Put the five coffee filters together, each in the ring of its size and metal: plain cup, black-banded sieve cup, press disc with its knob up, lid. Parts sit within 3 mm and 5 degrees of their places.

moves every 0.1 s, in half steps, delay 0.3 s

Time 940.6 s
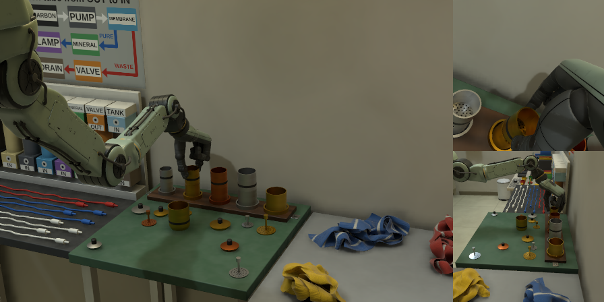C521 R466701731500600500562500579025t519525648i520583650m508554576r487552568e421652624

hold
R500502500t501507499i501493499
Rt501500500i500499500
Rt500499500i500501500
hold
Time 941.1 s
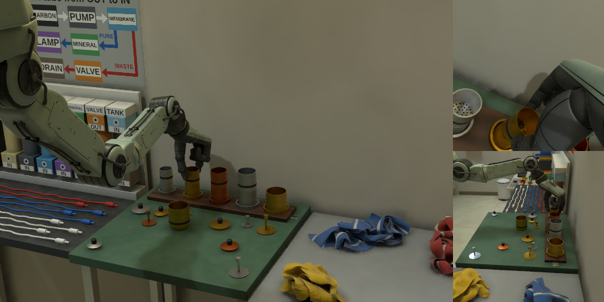C521 R467702731500600500562500579025t519525648i520583650m508554576r487552568e421652624

Rt500499500i500501500
Ri500501500
R500490500t500495500i500505500m500500501r500500501
R499478498t500492500i500510500m500499506r500498505
R499462494t500489500i500512500m500500507r500499506
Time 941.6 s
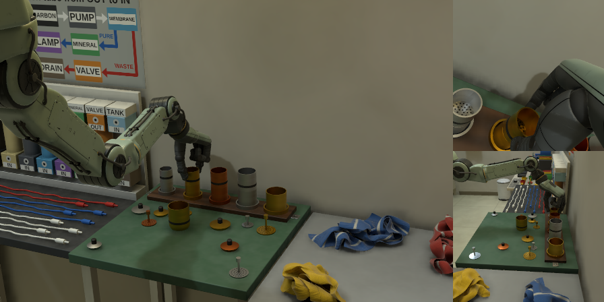C521 R467702731500600500562500579028t520523648i520585650m508554576r487552568e421652624

R498454486t500489500i500512500m500500507r500499506
R493462468t500489500i500511500m500500507r500499506
R489478445t500493500m500499506r500498505
R484496425t500497500m500499505r500498504
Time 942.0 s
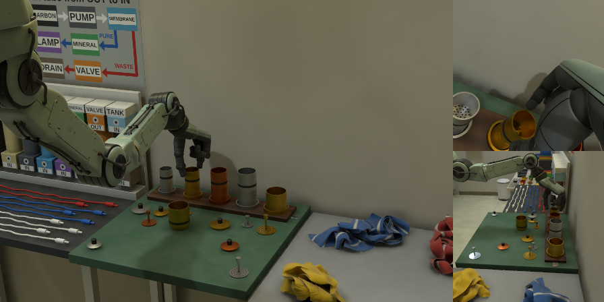C521 R466696730500600500562500579042t520514648i520596650m508554582r487551573e420653623

R483512413498502501500
R482522407t500501500
R482526407r500500501
R483528413
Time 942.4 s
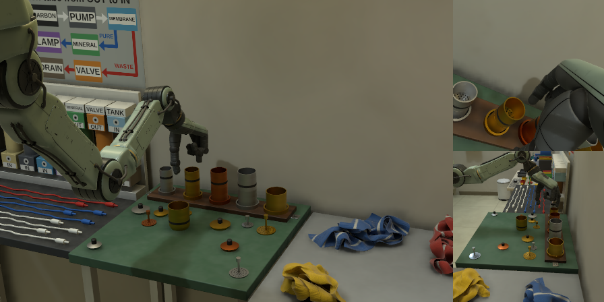C521 R464692716500600501562499579054t520506648i520605650m508553589r487549579e417663611

R484526421
R487526435498502501500
R488526452
R494522474
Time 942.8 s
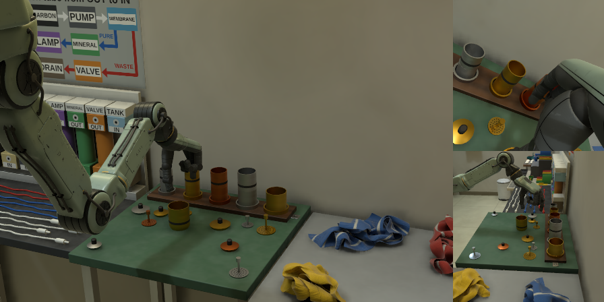C521 R460698697500600501562499578053t520506648i520605650m508553590r487548580e411673595

R498518487
hold
hold
R500500500
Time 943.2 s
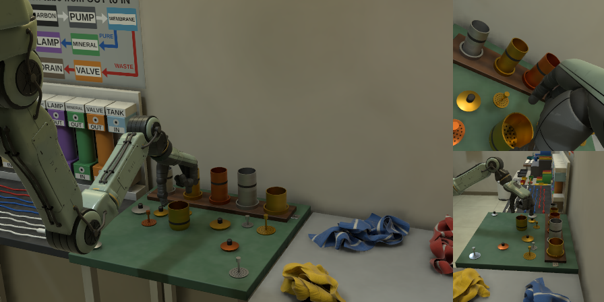C521 R458702688500600500563500578053t520507648i520605650m508553590r487548580e409676588

hold
R500504500t500503500
R502516499t500506500i500496500
R502528499
R502532499t500505500
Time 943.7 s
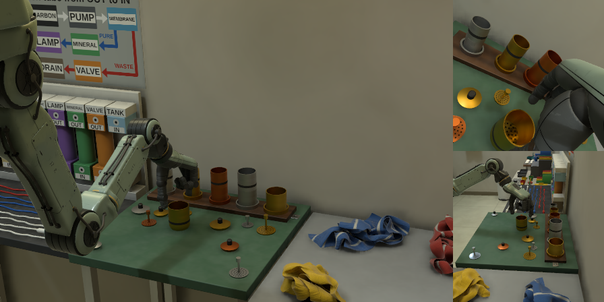C521 R458703687500600500563500578053t520507648i520605650m508553590r487548580e409676588

R500530500t500505500i500496500
R500520500t500505500i500496500
R500510500t500504500
Rt500504500i500496500
